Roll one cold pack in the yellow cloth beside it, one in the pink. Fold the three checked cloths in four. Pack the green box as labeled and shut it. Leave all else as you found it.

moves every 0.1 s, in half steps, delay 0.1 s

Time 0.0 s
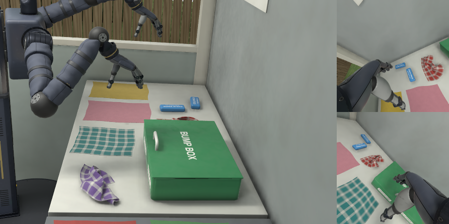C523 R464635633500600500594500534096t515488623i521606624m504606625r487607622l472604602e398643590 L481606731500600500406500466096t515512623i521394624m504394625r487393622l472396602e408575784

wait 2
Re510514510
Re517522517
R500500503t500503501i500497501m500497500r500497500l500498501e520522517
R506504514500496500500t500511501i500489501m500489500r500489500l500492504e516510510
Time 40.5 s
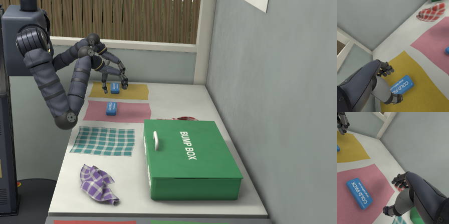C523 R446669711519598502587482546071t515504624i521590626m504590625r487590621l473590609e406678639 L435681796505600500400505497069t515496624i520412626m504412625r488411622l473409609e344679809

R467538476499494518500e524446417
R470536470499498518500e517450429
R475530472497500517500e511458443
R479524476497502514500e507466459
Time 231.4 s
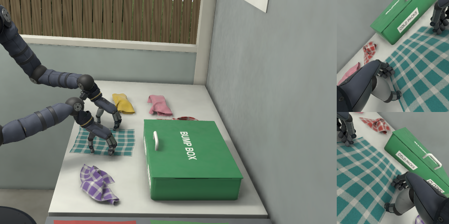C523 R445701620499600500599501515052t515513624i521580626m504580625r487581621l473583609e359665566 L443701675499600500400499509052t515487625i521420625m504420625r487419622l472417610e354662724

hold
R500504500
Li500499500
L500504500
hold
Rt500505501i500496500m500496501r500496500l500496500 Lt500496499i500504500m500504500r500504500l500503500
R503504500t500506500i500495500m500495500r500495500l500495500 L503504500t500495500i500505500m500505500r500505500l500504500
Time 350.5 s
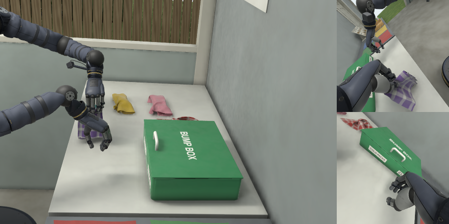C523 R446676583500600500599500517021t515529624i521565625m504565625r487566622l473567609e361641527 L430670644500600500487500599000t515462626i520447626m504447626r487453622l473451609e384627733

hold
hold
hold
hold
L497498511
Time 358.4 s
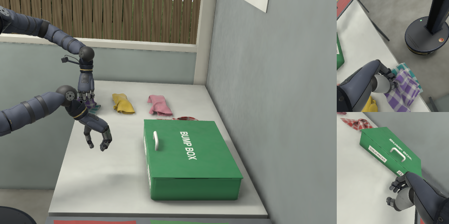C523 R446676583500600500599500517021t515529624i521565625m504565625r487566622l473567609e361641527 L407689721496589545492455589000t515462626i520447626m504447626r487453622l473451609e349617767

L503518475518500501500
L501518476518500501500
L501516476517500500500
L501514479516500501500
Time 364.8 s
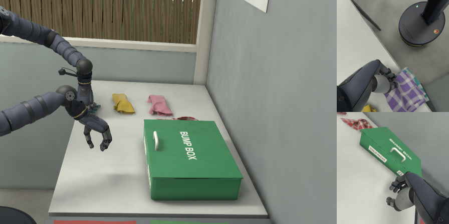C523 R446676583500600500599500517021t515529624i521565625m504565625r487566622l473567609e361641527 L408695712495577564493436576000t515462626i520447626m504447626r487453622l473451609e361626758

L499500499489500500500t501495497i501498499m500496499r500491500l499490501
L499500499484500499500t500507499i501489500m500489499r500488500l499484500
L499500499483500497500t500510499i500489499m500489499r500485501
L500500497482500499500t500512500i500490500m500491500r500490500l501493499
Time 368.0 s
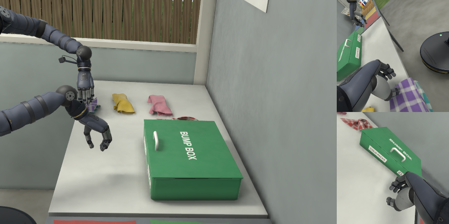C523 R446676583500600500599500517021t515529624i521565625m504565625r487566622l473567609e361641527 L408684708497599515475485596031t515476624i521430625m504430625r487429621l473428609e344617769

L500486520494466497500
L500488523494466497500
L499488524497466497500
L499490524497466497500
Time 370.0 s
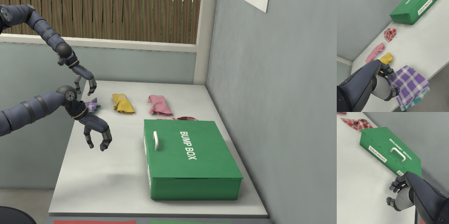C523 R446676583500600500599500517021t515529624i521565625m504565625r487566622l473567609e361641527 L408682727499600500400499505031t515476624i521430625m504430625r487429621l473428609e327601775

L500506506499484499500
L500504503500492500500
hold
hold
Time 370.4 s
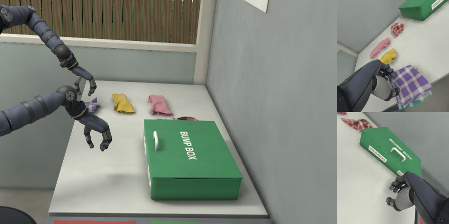C523 R446676583500600500599500517021t515529624i521565625m504565625r487566622l473567609e361641527 L408683728500600500400500492031t515476624i521430625m504430625r487429621l473428609e327603775

hold
B504500499
B517500499
B533500500
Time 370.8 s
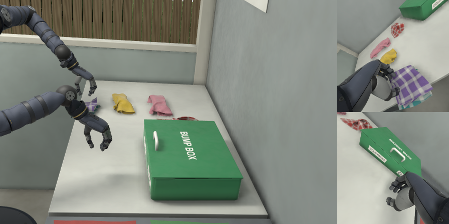C523 R447675583500600500599500517021t515529624i521565625m504565625r487566622l473567609e362641527 L409683728501600500400501492031t515476624i521430625m504430625r487429621l473428609e328603775

L508504500 B544500500
B546500499
B539500499
B524500500
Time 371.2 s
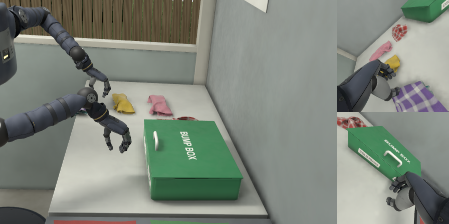C523 R466677582499600500599501517021t515529624i521565625m504565625r487565622l473567609e378641527 L428684728500600500400500492031t515476624i521430625m504430625r487429621l473428609e344603775

hold
hold
hold
hold
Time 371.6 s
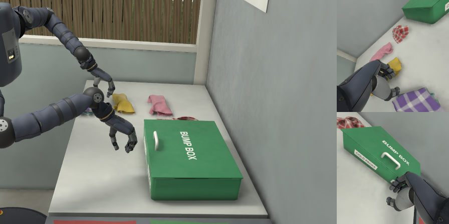C523 R468675582500600500599500517021t515529624i521565625m504565625r487565622l473567609e384641527 L431683728500600500400500492031t515476624i521430625m504430625r487429621l473428609e351603775

hold
hold
hold
hold
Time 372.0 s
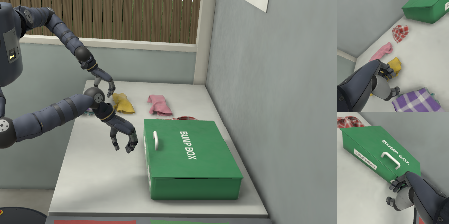C523 R469676582500600500599500517021t515529624i521565625m504565625r487565622l473567609e384641527 L431684728500600500400500492031t515476624i521430625m504430625r487429621l473428609e351603775

hold
hold
L514498497t500503500i500496500m500497500r500497500l500496500
L527492493t500510500i500490500m500490500r500490500l500490500
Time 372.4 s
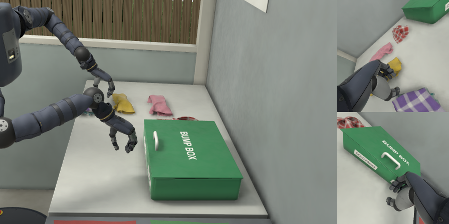C523 R469676583500600500599500517021t515529624i521565625m504565625r487565622l473567609e384641527 L431683728500600500400500492031t515476624i521430625m504430625r487429621l473428609e350603775

L544488490i500490500m500490500
L559488489l500493500
L571488486
L575488484
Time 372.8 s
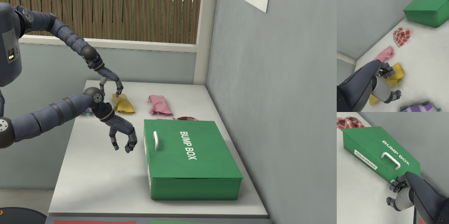C523 R469676583500600500599500517021t515529624i521565625m504565625r487565622l473567609e384641527 L442681726500600500400500492051t515486624i521420625m504420625r487420621l473417610e355609774

L575490484
L575494484
L575496482
L575498482
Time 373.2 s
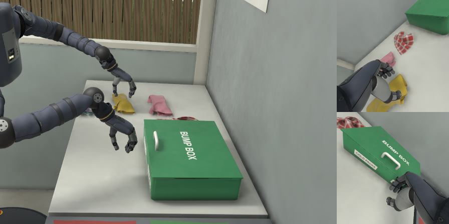C523 R469676583500600500599500517021t515529624i521565625m504565625r487565622l473567609e384641527 L458680722500600500400500492052t515486624i521420625m504420625r487420621l473417610e366620768

L575500482500500500500
L574502483e561518462
L574504483e558516459
L575508484e557518455
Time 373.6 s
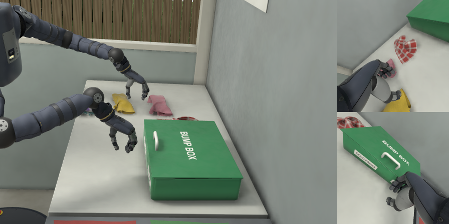C523 R469676582500600500599500517021t515529624i521565625m504565625r487565622l473567609e384641527 L474680719499600500400499492052t515486624i521420625m504420625r487420621l473417610e379626760

L575512482
L575514482
L574516480
L572518482
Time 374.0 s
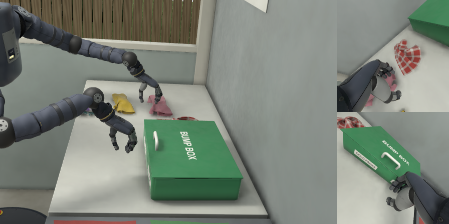C523 R469676583500600500599500517021t515529624i521565625m504565625r487565622l473567609e384641527 L490682715499600500400499492052t515486624i521420625m504420625r487419621l473417610e392629750

L569520484
L562520486
L549518487
L534512491
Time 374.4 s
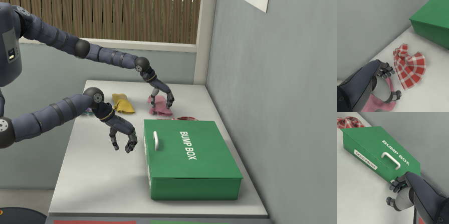C523 R469676582500600500599500517021t515529624i521565625m504565625r487565622l473567609e384641527 L504687711499600500400499492052t515486624i521420625m504420625r487419621l473417610e403631737

L517506497
hold
hold
hold
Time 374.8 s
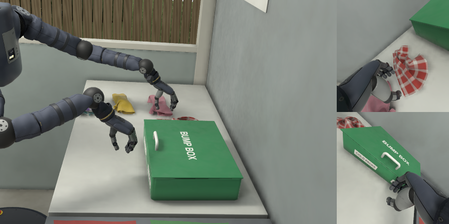C523 R469676582500600500599500517021t515529624i521565625m504565625r487565622l473567609e384641527 L508688710500600500400500492052t515486624i521420625m504420625r487419621l473417610e407630731

hold
hold
L503508500
L504516499
L507524499
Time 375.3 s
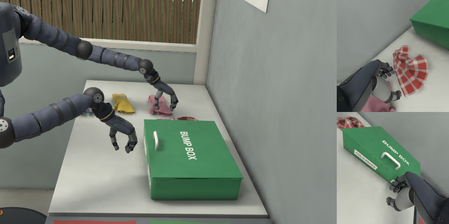C523 R469676582500600500599500517021t515529624i521565625m504565625r487565622l473567609e384641527 L508688711500600500400500492052t515486624i521420625m504420625r487419621l473417610e407630731

L508528500
L507530499
L506530500
L504528499
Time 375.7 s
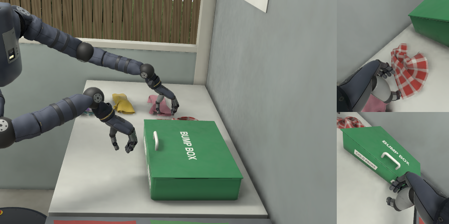C523 R469676582500600500599500517021t515529624i521565625m504565625r487565622l473567609e384641527 L509694710500600500400500492052t515486624i521420625m504420625r487419621l473417610e408632727

L503524500
L501518499
L500516500
L500512500
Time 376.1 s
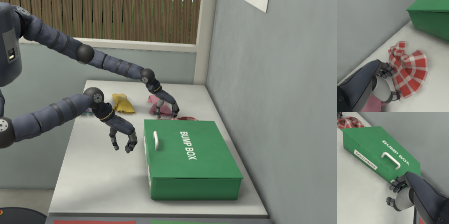C523 R469676582500600500599500517021t515529624i521565625m504565625r487565622l473567609e384641527 L510699710500600500400500492052t515486624i521420625m504420625r487419621l473417610e409633723

L500510500
L500506500
L500506500
hold
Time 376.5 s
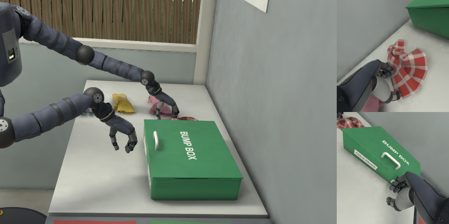C523 R469676582500600500599500517021t515529624i521565625m504565625r487565622l473567609e384641527 L510701710500600500400500492052t515486624i521420625m504420625r487419621l473417610e409634722

hold
hold
Lt500494500i500505500m500505500r500505500l500503500
hold
Li500505500r500505500l500503500
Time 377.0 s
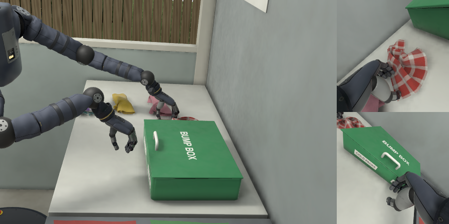C523 R469676582500600500599500517021t515529624i521565625m504565625r487565622l473567609e384641527 L510701710500600500400500492048t515485624i521422625m504422625r487422622l473418610e409634722

Lt500496500i500505500m500505500r500505500l500503500
Lt500496500i500505500r500505500l500503500
Li500505500m500504500r500505500l500503500
Lt500496500i500505500m500504500r500505500l500503500
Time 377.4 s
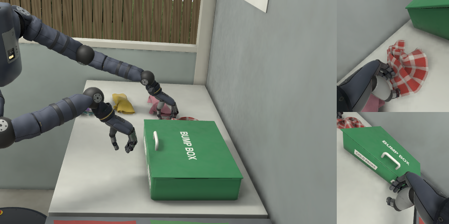C523 R469676582500600500599500517021t515529624i521565625m504565625r487565622l473567609e384641527 L510701710500600500400500492037t515480624i521427625m504428625r487428621l473422610e409634722

Lt500496500i500505500m500504500r500505500l500503500
Lt500496500i500505500m500504500r500505500l500503500
Lt500496500i500506500m500504500r500505500l499503500
Lt500496500i500506500m500504500r500505500l500504500
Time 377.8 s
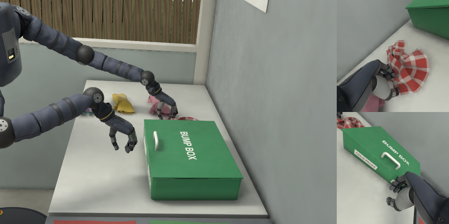C523 R469676582500600500599500517021t515529624i521565625m504565625r487565622l473567609e384641527 L510701710500600500400500492029t515476624i521432626m504432625r487434622l473426610e409634722

Lt500496500i500506500m500504500r500505500l500504500
Lt500495500i500506500m500504500r500505500l500504500
Lt500495500i500506500m500504500r500505500l500505500
Lt500495500i500506500m500504500r500505500l500505500
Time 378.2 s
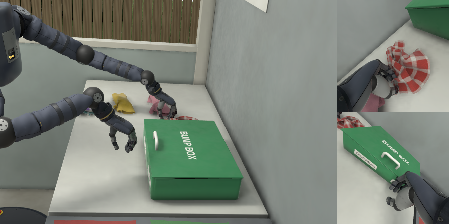C523 R469676582500600500599500517021t515529624i521565625m504565625r487565622l473567609e384641527 L510701710500600500400500492018t515472624i521439626m504437625r487440622l473430610e409634722

Lt500495500i500507500m500504501r500505500l500506500
Lt500494499i500507499m500505500r500505500l500506500
L499506501t500494500i500508499m500505500r500505500l500506500
Lt500494500i500507499m500506500r500505500l500506500
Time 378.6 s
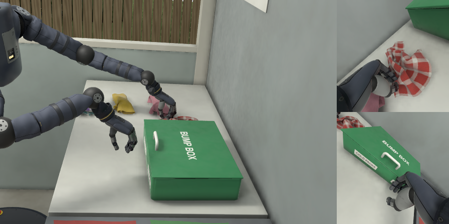C523 R469676582500600500599500517021t515529624i521565625m504565625r487565622l473567609e384641527 L510701710500600500400500492008t514467624i521445626m504443625r487446622l472438610e409633722

Li500507499m500505500r500506500l500506500
Lt501492499i500503499m500505500l500506500
Lt501497499m500506500l500506500
Lm500506499l500506500
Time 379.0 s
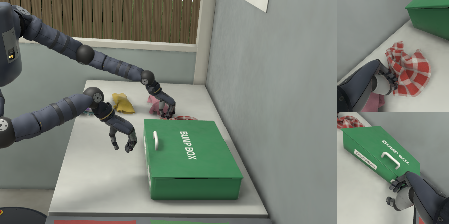C523 R469676582500600500599500517021t515529624i521565625m504565625r487565622l473567609e384641527 L510701710500600500400500492001t514464625i522448626m504448626r487452622l472445610e409633722

Lt502492498i499505498m500501499l500505499
Lt502487497i499507498m500500499
Li499507498m500500499
Lt502488496
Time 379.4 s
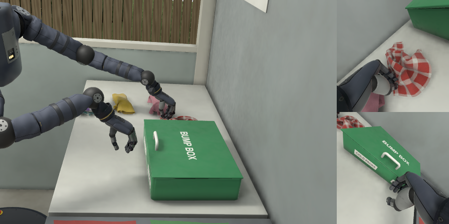C523 R469676582500600500599500517021t515529624i521565625m504565625r487565622l473567609e384641527 L510701710500600500400500492000t514464625i521448626m504449626r487453622l472451609e409633722

L500506503t502487496i499508497m500503498
hold
L501506501
hold
hold
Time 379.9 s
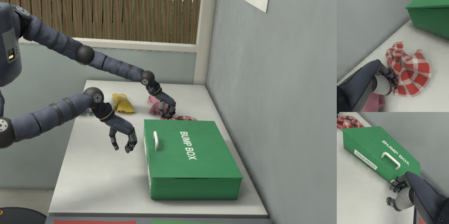C523 R469676582500600500599500517021t515529624i521565625m504565625r487565622l473567609e384641527 L510701710500600500400500492000t513463625i521449626m503448625r487453622l472451609e410633721

L501506501
hold
L503506503
hold
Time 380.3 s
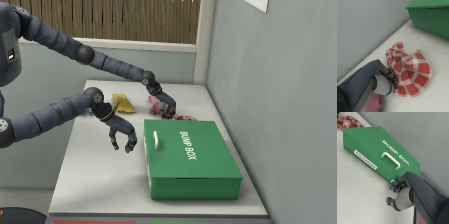C523 R469676582500600500599500517021t515529624i521565625m504565625r487565622l473567609e384641527 L511701710500600500400500492000t513463625i521449626m503448625r487453622l472451609e410633721

hold
L501506501
hold
L501506501
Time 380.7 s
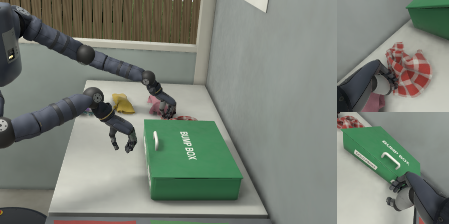C523 R469676582500600500599500517021t515529624i521565625m504565625r487565622l473567609e384641527 L511701710500600500400500492000t513463625i521449626m503448625r487453622l472451609e410633720

hold
L501506501
hold
L501506501
hold
L501506501
L503506500
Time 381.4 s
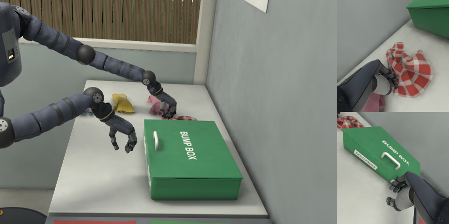C523 R469676582500600500599500517021t515529624i521565625m504565625r487565622l473567609e384641527 L512701710500600500400500492000t513463625i521449626m503448625r487453622l472451609e411633720

hold
L501506501
hold
L501506501
